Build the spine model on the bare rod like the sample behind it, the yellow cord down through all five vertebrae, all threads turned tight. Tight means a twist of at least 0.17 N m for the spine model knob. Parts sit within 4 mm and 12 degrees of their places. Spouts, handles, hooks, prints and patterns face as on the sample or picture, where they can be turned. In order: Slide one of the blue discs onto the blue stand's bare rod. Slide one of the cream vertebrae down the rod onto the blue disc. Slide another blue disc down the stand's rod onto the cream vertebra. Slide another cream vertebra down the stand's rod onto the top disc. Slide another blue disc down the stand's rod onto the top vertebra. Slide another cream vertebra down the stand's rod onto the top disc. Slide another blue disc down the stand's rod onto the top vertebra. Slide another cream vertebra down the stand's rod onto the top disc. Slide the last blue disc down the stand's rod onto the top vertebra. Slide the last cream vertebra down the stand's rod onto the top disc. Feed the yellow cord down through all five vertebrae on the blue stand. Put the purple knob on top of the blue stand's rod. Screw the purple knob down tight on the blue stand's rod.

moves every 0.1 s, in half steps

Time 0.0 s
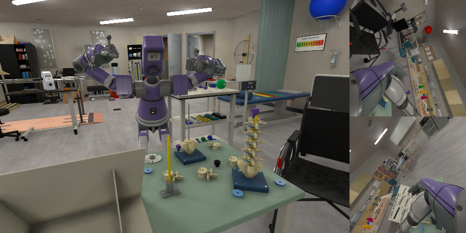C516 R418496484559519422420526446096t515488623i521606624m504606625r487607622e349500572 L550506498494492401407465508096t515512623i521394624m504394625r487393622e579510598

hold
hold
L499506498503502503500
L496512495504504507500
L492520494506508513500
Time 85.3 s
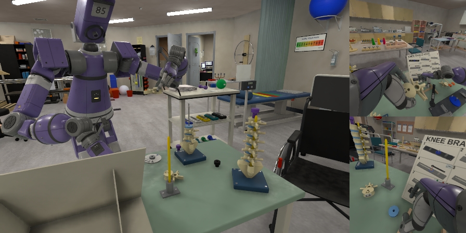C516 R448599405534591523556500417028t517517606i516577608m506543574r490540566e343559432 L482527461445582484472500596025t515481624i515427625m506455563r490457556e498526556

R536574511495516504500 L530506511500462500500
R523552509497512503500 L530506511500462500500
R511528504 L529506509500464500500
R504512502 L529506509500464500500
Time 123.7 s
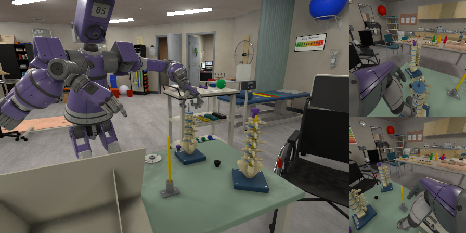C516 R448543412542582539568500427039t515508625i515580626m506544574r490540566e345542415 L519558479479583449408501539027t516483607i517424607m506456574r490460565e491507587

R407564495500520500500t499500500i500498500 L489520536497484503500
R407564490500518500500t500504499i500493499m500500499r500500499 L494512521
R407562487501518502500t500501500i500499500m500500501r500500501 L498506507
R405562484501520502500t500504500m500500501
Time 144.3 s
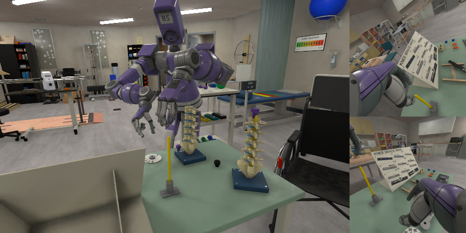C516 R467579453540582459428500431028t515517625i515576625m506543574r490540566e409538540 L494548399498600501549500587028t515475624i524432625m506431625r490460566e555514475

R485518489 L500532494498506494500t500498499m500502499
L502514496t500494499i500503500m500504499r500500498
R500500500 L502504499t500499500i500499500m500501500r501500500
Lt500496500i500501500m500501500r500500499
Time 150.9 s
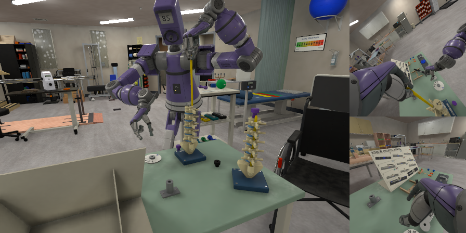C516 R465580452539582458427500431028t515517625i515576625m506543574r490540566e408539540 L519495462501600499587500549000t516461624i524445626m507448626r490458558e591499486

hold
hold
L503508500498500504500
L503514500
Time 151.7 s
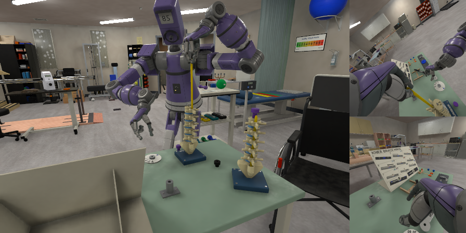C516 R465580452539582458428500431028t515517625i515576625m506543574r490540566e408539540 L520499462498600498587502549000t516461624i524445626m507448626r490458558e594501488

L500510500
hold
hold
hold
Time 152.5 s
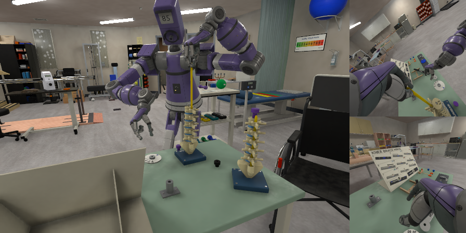C516 R465580452539582459428500431028t515517625i515576625m506543574r490540566e408539540 L520504462498600497587503549000t516461624i524445626m507448626r490458558e596503490

L500556500
L500566500
L500568500
L500572500
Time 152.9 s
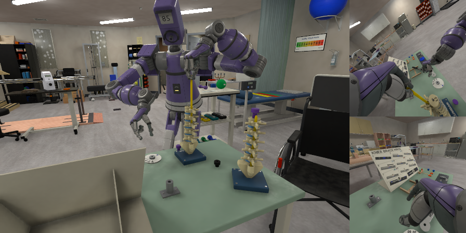C516 R465580452539582458428500431028t515517625i515576625m506543574r490540566e408539540 L520518462498600497587504549000t516461624i524445626m507448626r490458558e602507495

L498568501
L498564501
L500558500t499494498
L500546500
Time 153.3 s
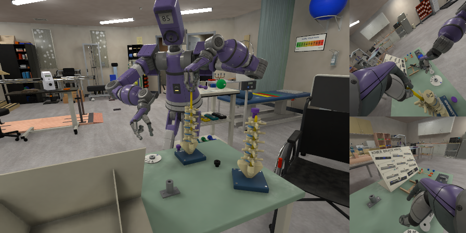C516 R465580452539582458428500431028t515517625i515576625m506543574r490540566e408539540 L520531462498600497587504549000t515461624i524445626m507448626r490458558e606510500

L500532500
L500522500
L502520499
L500520500
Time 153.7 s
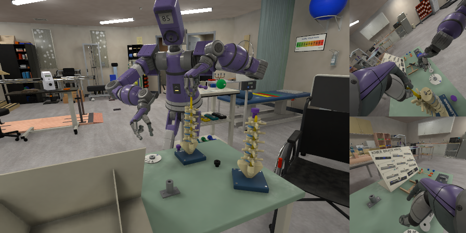C516 R465580452539582458427500431028t515517625i515576625m506543574r490540566e408539540 L520535462497600497587504549000t515461624i524445626m507448626r490458558e607512501

L501522502
L501522502
L500522500
L500522500
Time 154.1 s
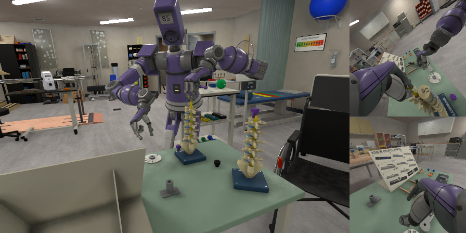C516 R466580452539582458428500431028t515517625i515576625m506543574r490540566e408539540 L520540462497600497587504549000t515461624i524445626m507448626r490458558e608512503

L500524500
L500526500
L500526500
L500524500
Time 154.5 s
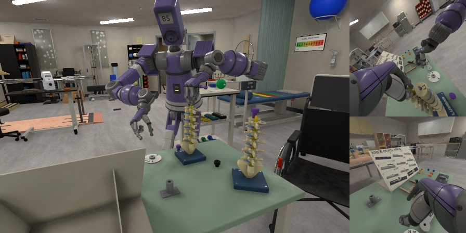C516 R466580452539582458428500431028t515517625i515576625m506543574r490540566e408539540 L520545462497600497587504549000t515461624i524445626m507448626r490458558e609513504

L500522500
L500514500
hold
hold
hold
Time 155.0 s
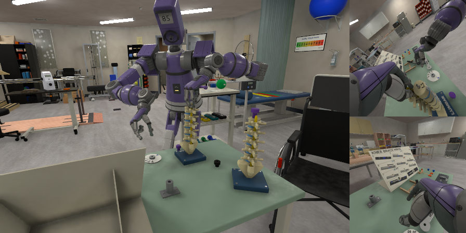C516 R465580452539582458428500431028t515517625i515576625m506543574r490540566e408539540 L520548462497600497587504549000t515461624i524445626m507448626r490458558e609514505

Lt500496499i500502499m500502499
Lt500499500i500501500m500501500
Lt500501500i500499500m500499500
Lt500501500i500498500m500498500
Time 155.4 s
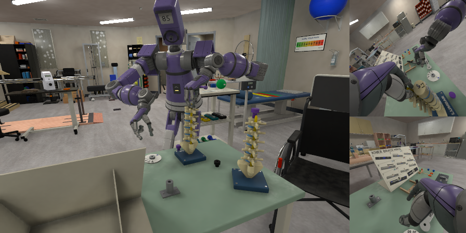C516 R466580452539582458428500431028t515517625i515576625m506543574r490540566e408539540 L520548462497600497587504549002t515463625i524444626m507447626r490458558e609514505

Lt500502500i500497500m500497500
Lt500503500i500497500m500497500
Lt500506500i500493500m500490500r500501503
Li499493499m500490499r500501505
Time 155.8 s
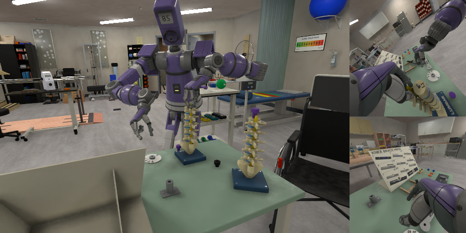C516 R466580452539582458427500431028t515517625i515576625m506543574r490540566e408539540 L520548462497600497587504549012t515467625i524438626m507440625r490459559e609514505

Lm499491499r500501505
Li499498500m499497500r500501505
Li500502501m500501501
Lm500503501
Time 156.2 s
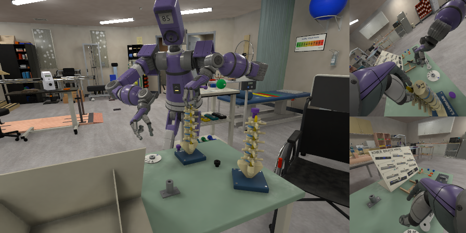C516 R465580452539582458427500431028t515517625i515576625m506543574r490540566e408539540 L520548462497600497587504549018t515469625i523436626m506436625r490460565e609514505

Lr500500501
hold
hold
L501500502t500494500i500507500m500506500
L504500502
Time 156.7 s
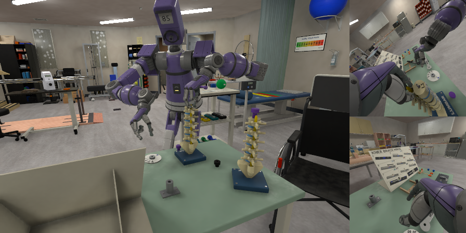C516 R465580452539582458428500431028t515517625i515576625m506543574r490540566e408539540 L520548462497600497587504549011t515466625i524441626m506440626r490460566e609514505

Lt500494499i500507499m500506499
Lt500494499i500508499m500506499
Lm500505500
Lt500501500i500501499m500502500
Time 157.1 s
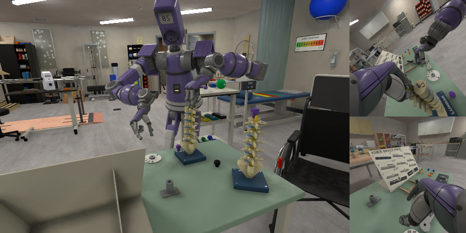C516 R465580452539582459427500431028t515517625i515576625m506543574r490540566e408539540 L520548462497600497587504549001t515462625i524447626m506446626r490460566e610513505

Lt500497499i499502499m500501499
Lt500497499i500501500
Lt500499500i500501501m500500501
Lt500501500i500499500m500499500
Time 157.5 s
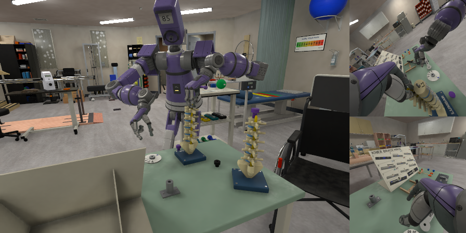C516 R466580452539582458428500431028t515517625i515576625m506543574r490540566e408539540 L520548462497600497587504549002t515463625i524447627m506445626r490460566e610513505

Lt500502500i500498500m500498500
Lt500502500i501494501m500497500
Lt500503500i501494500m500497500
Lt500505500i501489500m500495500
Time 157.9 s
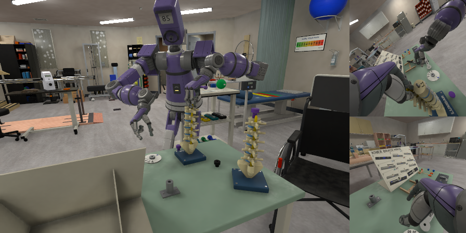C516 R465580452539582458428500431028t515517625i515576625m506543574r490540566e408539540 L520548462497600497587504549007t515466625i524446627m506442626r490460566e610513505

Lt500503500i501490499
Lt500501500i501488499
Li500495499
Li499501500
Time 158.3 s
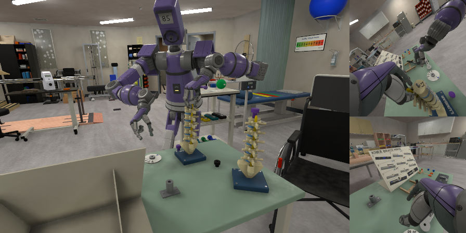C516 R465580452539582458427500431028t515517625i515576625m506543574r490540566e408539540 L520548462497600497587504549016t515468625i524435626m506438626r490460566e610513505

hold
hold
R503484500500496500500
R510472502500490500500 Li500501500
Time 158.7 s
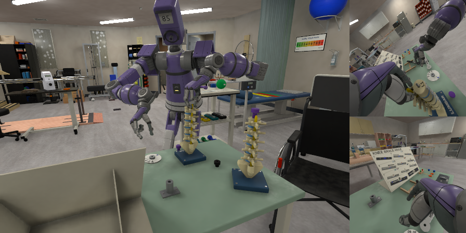C516 R466578452540582459429500430028t515517625i515576625m506543574r490540566e408539540 L520548462497600497587504549015t515468625i524438626m506438626r490460566e610513505

R531476505500484500500
R552492511500480500500
R573510514502474499500e517502486
R587526515502468499500e525506484
